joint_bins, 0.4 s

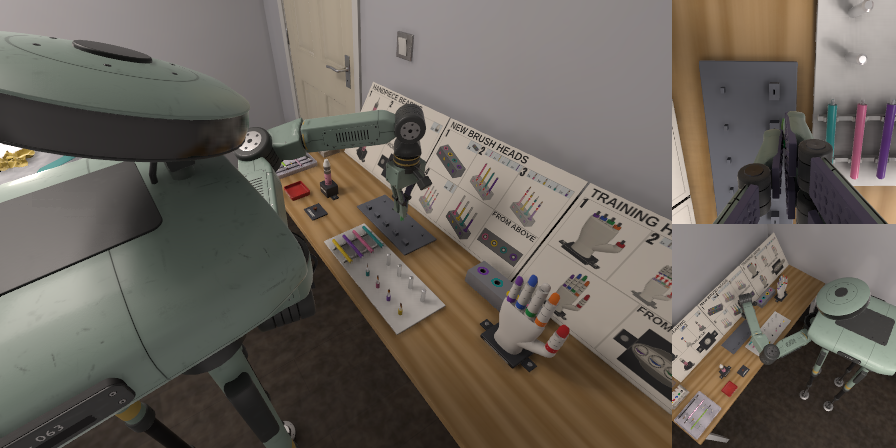R joints -73 107 75 112 69 97 55, 644 103 143, 0 1 -100, -99 12 0, 1. Torso joints 603. Base. Camera 123 -382 723, 40 63 -67, 81 -58 -7

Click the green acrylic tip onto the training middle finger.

154 146 114 141 105 126 83 0 128 128 128 128
